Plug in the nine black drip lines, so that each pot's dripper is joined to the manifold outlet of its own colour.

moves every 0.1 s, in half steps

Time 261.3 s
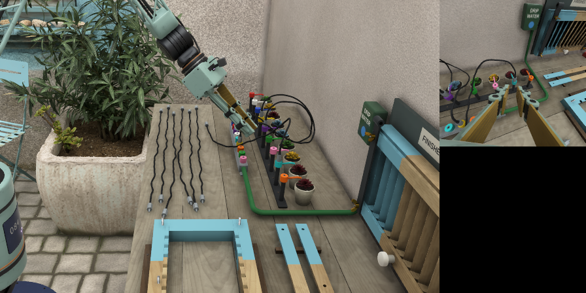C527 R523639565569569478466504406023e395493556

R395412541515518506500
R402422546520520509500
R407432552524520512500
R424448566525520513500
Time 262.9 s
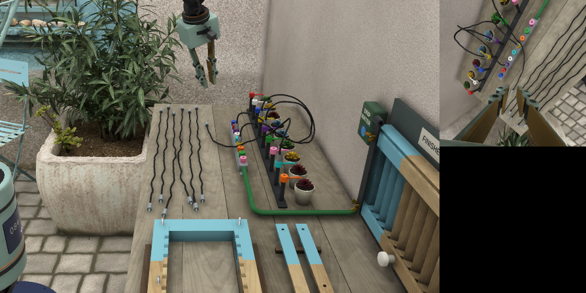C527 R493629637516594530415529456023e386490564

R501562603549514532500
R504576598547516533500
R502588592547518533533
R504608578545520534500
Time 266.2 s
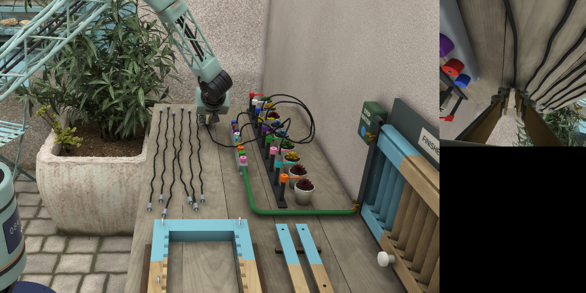C527 R494682665492571570401500489014e434529578

R500502500500500500493
hold
hold
hold
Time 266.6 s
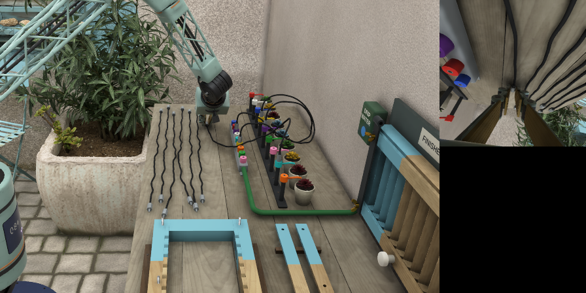C527 R494682665492570571401500489014e434529578

hold
R500486500500498497500
R500468500500494493500
R498448499502482484500
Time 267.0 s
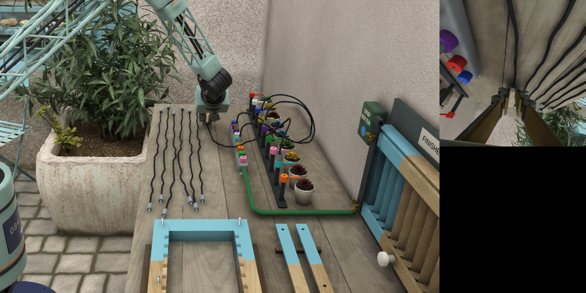C527 R494679665493571570401503487014e432527577

R498438499500468476500
R498432499500454468500
R500426497500444461500
R500428497499440460500
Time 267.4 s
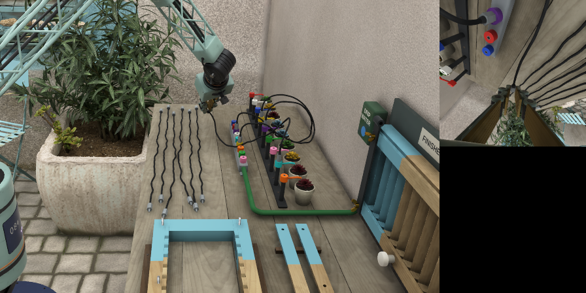C527 R494665665488573567413525458014e426520575

R497426498497440459500
R497424498494442459500
R498420499492442460500
R500416497489442460500
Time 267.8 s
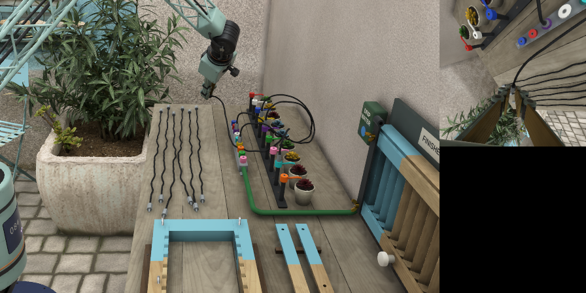C527 R493649664484580558450544426014e419514575

R500416497486442458500
R500410497483442458500
R503406500478446458500
R506400499475448456500
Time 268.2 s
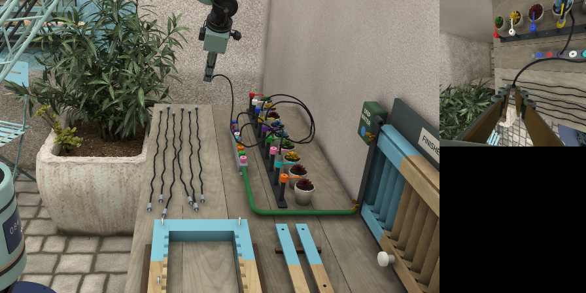C527 R493630663488590542499542409014e408506577

R507394500473450454500
R513386502469454451500
R521382505465460449500
R537386514465470449500
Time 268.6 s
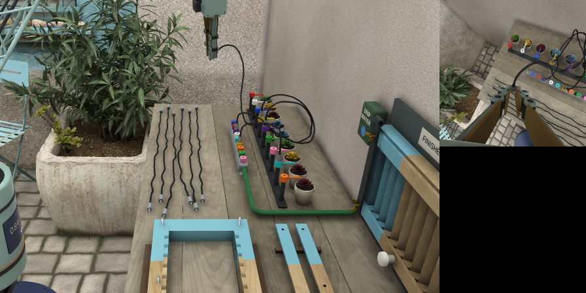C527 R496606663510597521541515410014e393498580

R553402522469478451500
R568440528472488456500
R574482527476496461500
R565530516476500468500
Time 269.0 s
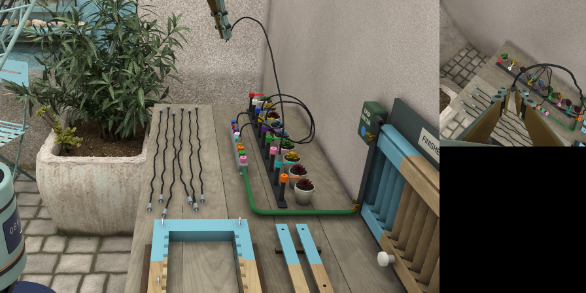C527 R509592667536593504551483415014e389500588

R544562497475502473500
R514588470472504473500
R484598447468506473500
R462602429472508470500
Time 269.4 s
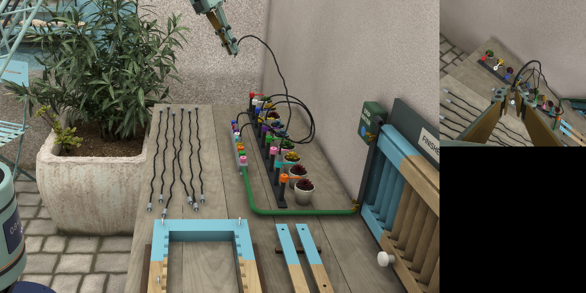C527 R514608662552584485544458421014e388503596

R452600422479508471500
R450598421488508475500
R454592423498508479500
R463586427507510483500
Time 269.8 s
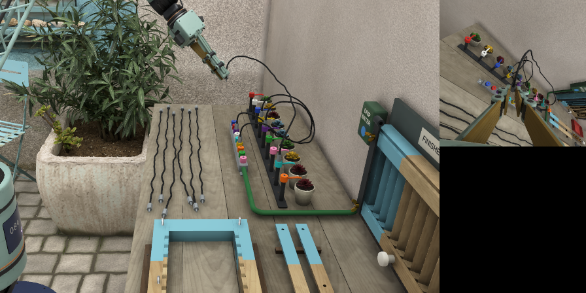C527 R505627646568569475529443423014e382500596

R473580434516510487500
R479578439523512492500
R489576443529514494500
R500572451534516497500
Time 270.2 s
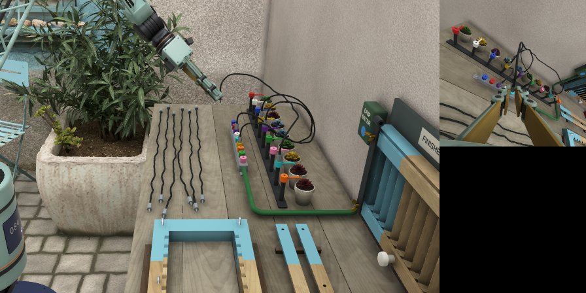C527 R500643633574565481518454413014e384500594

R509570453537518499500
R518564457540520502500
R528560461543522501500
R540556464542524503500
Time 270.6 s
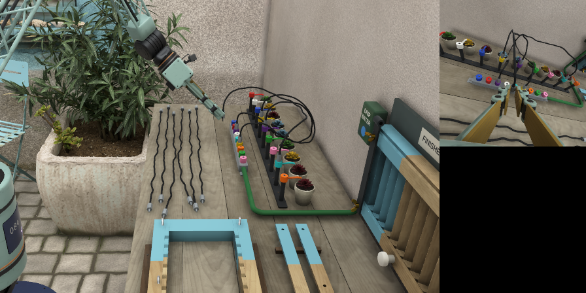C527 R504657624572568489503481402014e392502590

R556548469533522501500
R567538474524518500500
R559522483513510499500
R542510493505504496500
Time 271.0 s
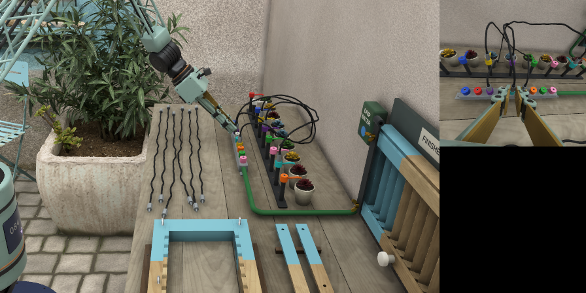C527 R517666618570571493490499400014e403508587

R520500497
hold
hold
R499498502
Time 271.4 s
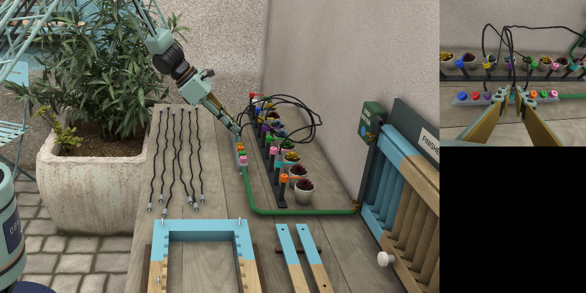C527 R519666618571570493490500400014e405509587

R499500502500502500500
hold
hold
hold
R499502502
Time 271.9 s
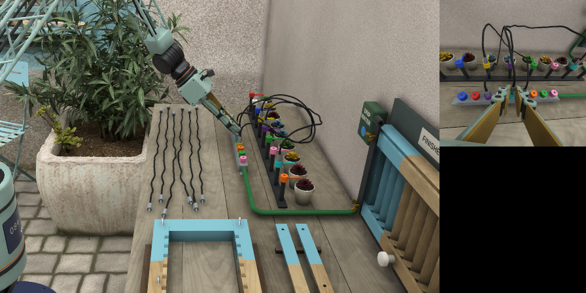C527 R519666618571570492489500401014e405509588

R499506502
R499510502
R498512499
R498512499
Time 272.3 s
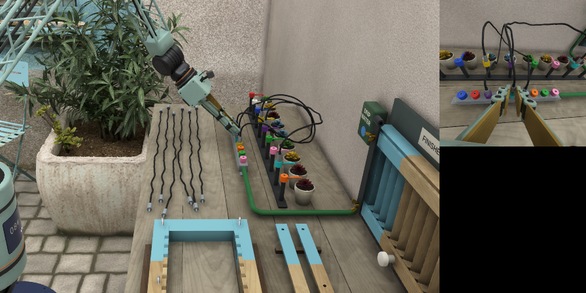C527 R519668618571570492489500401014e406510589

R500514500
R500518500
R500520500
R500526500
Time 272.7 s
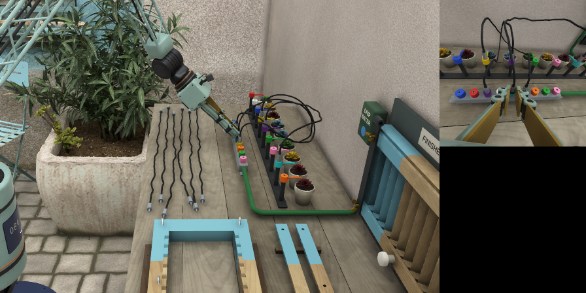C527 R518670618572569492489500401014e407511590

R500528500
R502528501
hold
R500518500
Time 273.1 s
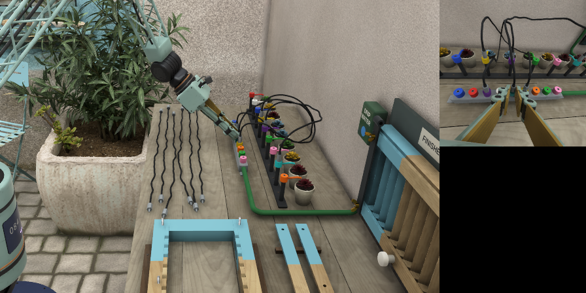C527 R519672618573568492489500401014e408513591

hold
R500518500501498506500
R500510500
R500500500
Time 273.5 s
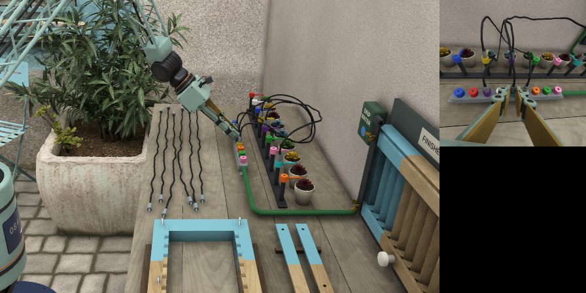C527 R519672618573568492489500401014e408512591

R502496501
hold
hold
R500498500498500499510
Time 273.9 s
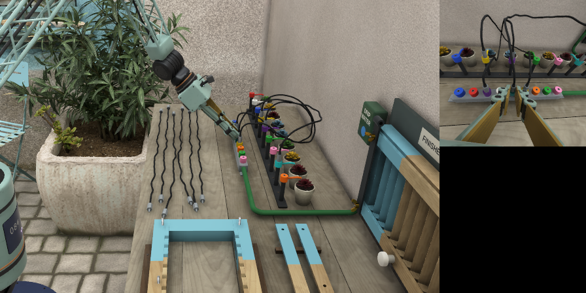C527 R519672618571570493490500401014e408512590

R502498501500500500509
hold
hold
hold
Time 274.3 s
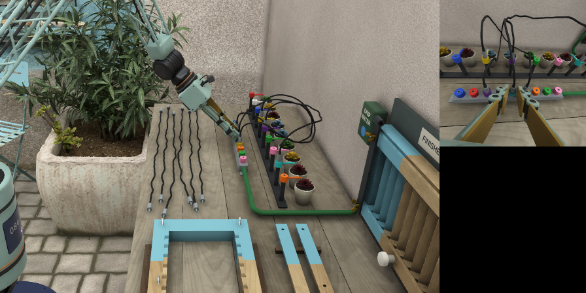C527 R519671618571570493490500401023e408512590

hold
hold
hold
R484490501
R466476503500498500500
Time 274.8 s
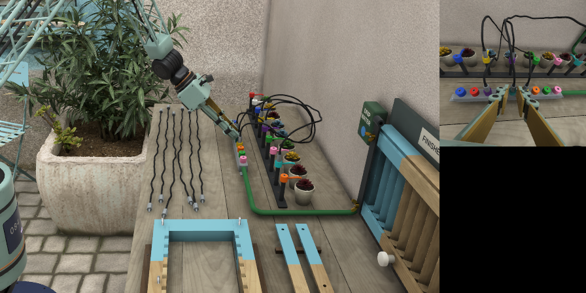C527 R517670618571570493490500401023e407511590

R439454506500494500500
R421438508500494500500
R404422511502500501500
R401420516505508503500
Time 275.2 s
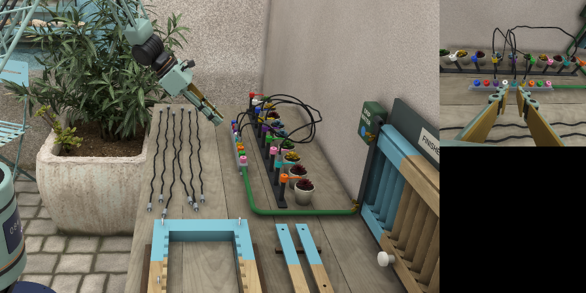C527 R500656621572569496492502400023e392500585

R412440531509516509500
R430464551512522514500
R456492569515526518500
R471504575515528520500
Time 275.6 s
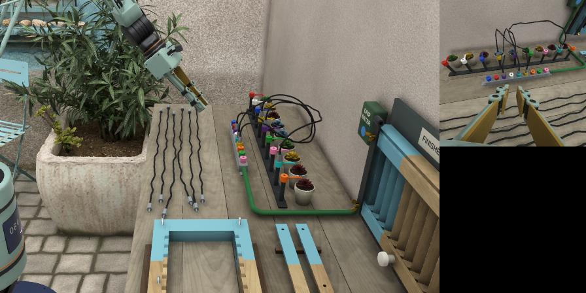C527 R486649631565576492476510403023e378494586

R482514581517528522500
R487514577521528522500
R491512572525526523500
R495512570527526524500
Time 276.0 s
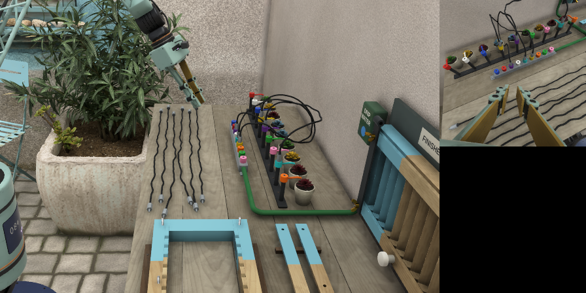C527 R483652647551586491455518413023e381498593

R496512568529526525500
R498510569532526527500
R499508568534524529500
R498504569535524530500
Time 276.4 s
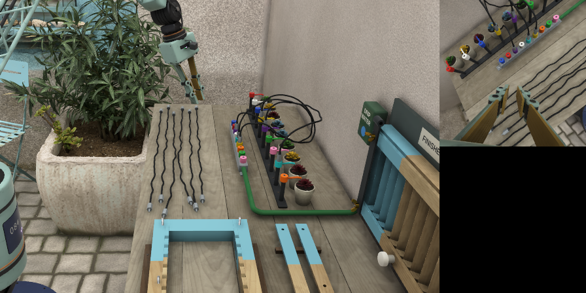C527 R482654661533595501435524428023e387502595

R498502569538524529500
R498500569538522529500
R499498570541520529500
R500492573544522528500
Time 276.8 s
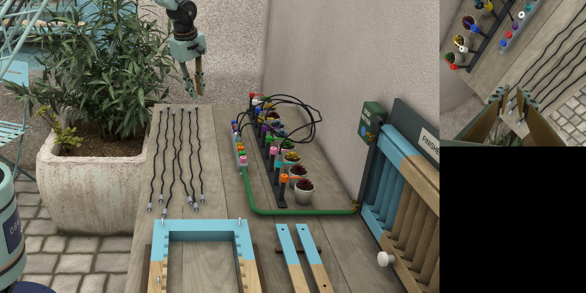C527 R482654676515596522419525447023e394505594

R500490573544522528500
R499492578544522528500
R499496578545520527500
R501498579543520526533
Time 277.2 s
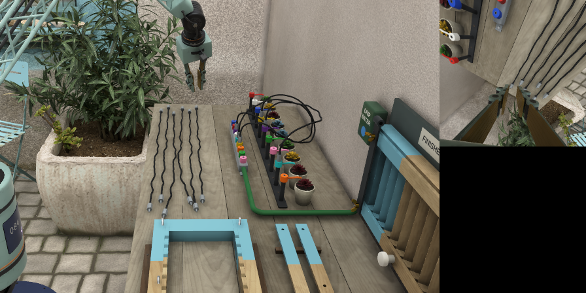C527 R481653692503589546408520468023e401509593

R501514579543522526500
R499538578540524526500
R501562564535524527500
R502580546529522525500
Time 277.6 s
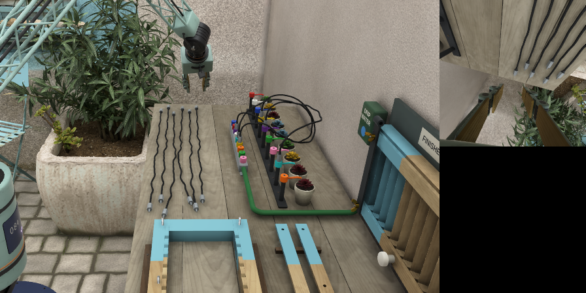C527 R480662707497576565401507487056e410518598

R504584525521518519500
R503568510511512512500
R502546501
R501520498502502501500
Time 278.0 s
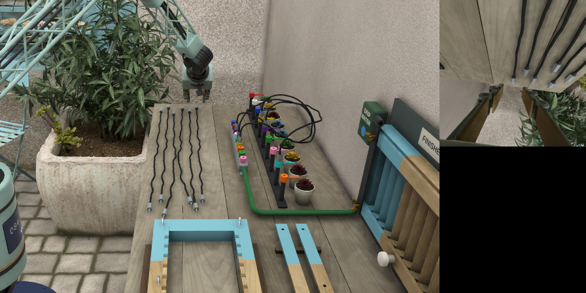C527 R481674709496571571400500495056e419527602

hold
hold
hold
hold
R500502500499498502466
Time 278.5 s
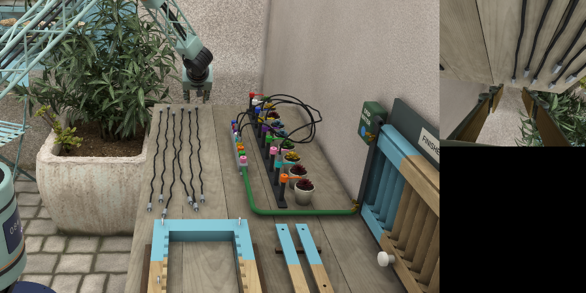C527 R481674709497571571400500495056e419528602

R502504501499496502500
R502508501
R500512500
R500518500
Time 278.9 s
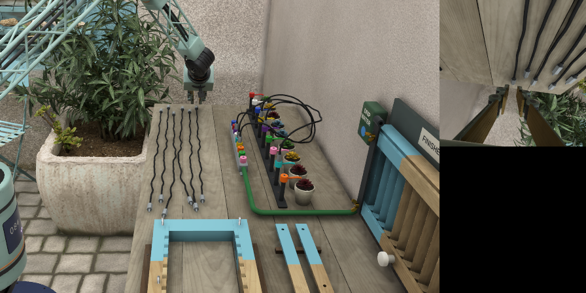C527 R481676709495571570400500493022e420529602

R502520501
R502520501
R500516500
R500514500
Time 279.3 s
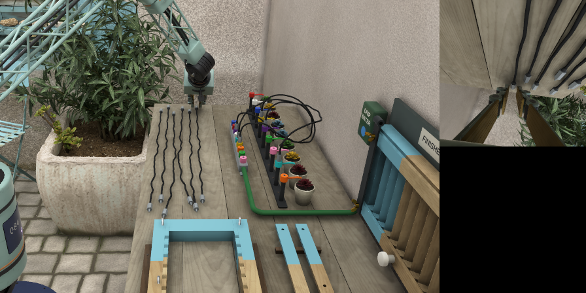C527 R481680709495571570400499493022e422532603

R500510500
R500510500
R500510500
hold
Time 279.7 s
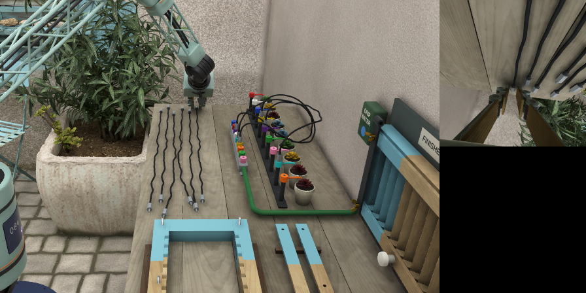C527 R481682709495571570400500493022e423533604

hold
hold
R500504500500500500490
R500504500500500500490
R500504500500500500490
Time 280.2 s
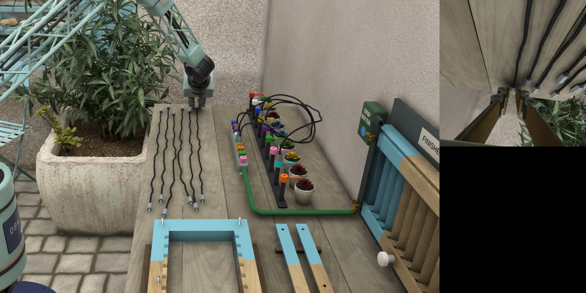C527 R481682709495571571400500493015e423533604

R497504500500500500483
hold
hold
hold
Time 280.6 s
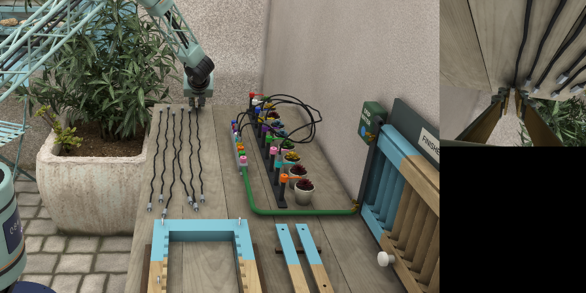C527 R481682709496570571400500493014e423533604

hold
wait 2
R500486500498498499500
R500466500499496494500
R500448500496486478500
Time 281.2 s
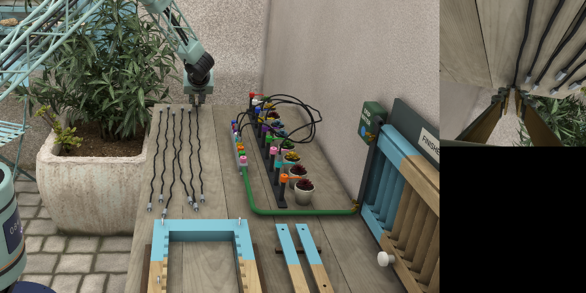C527 R481677709496571571400504491014e421531603

R502444501492472463500
R502444501487462452500
R504440501485456445500
R507438500483454441500
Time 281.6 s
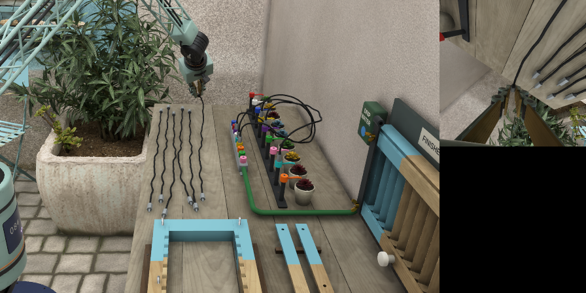C527 R482665709503577564415536462014e412521601

R509438501481454443500
R512434501480454445500
R516432502479454443500
R522430501479454443500
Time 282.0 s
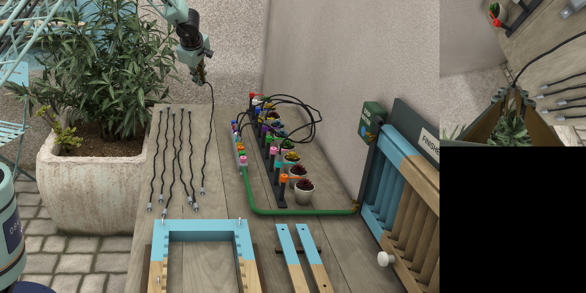C527 R485651709515581556454556431014e402513600

R530432499479454443500
R539432493476454444500
R550434489473456444500
R557438474470458445500
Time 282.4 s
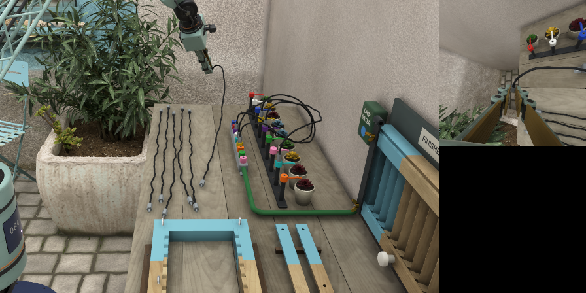C527 R494637707530582549504550414014e394507598

R564440464469458446500
R565448453465460449500
R568462445461462451500
R569486444461472458500
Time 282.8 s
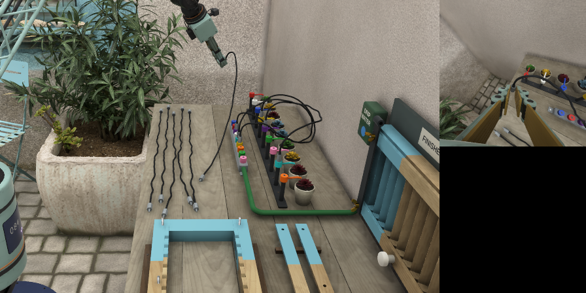C527 R507627697545580540544519412014e392504594

R569506444463482466500
R563530452470496476500
R553544464480512486500
R543554474488524489500
